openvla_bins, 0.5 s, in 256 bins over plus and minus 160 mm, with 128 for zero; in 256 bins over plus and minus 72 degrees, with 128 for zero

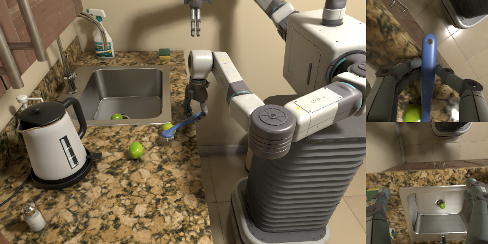R 50 -425 1176, 0 80 60, 6 60 -80, 126, tips 0 -75 146, 12 74 147, -12 74 147. L 43 -22 1037, -6 79 61, 79 41 -46, 19, tips 0 20 145, 12 -15 146, -12 -15 146. Camera 628, 1 -80 -60

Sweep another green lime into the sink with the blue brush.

128 128 128 128 128 128 255 128 128 128 128 128 128 128 128 128 83 96 165 128 128 128 8 128 128 128 128 128 128 128 128 128
